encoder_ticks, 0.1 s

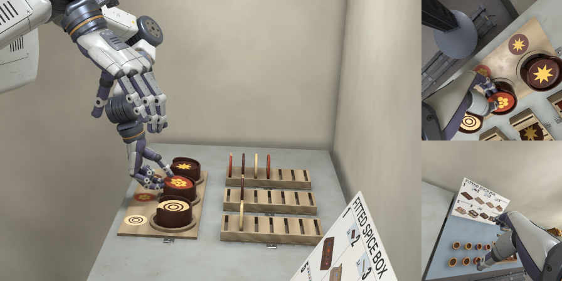R joints 74 46 -53 108 -124 95 -132, 587 -215 1217, 0 0 -100, 100 0 0, 96, tips 15 -12 123, 21 106 124, 4 106 125, -13 107 122, -28 104 102. L joints 30 66 -83 128 19 -73 -81, 352 312 867, 77 32 -55, 52 19 83, 16, tips 15 -32 124, 24 -62 126, 6 -63 125, -10 -40 62, -22 -39 55. Torso joints 819. Base. Camera 1105 -1005 1511, -40 85 -33, 90 44 2
2893,2571,1447,3273,640,3125,551,96,15,-12,123,21,106,124,4,106,125,-13,107,122,-28,104,102,2394,2802,1105,3508,2270,1221,1122,16,15,-32,124,24,-62,126,6,-63,125,-10,-40,62,-22,-39,55,819,0,0,2048

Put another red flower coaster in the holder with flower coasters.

2893,2572,1447,3274,640,3126,551,96,15,-12,123,21,106,124,4,106,125,-13,107,122,-28,104,102,2382,2810,1103,3542,2258,1207,1147,16,15,-32,125,24,-62,126,6,-64,125,-10,-40,64,-21,-39,57,820,0,0,2048
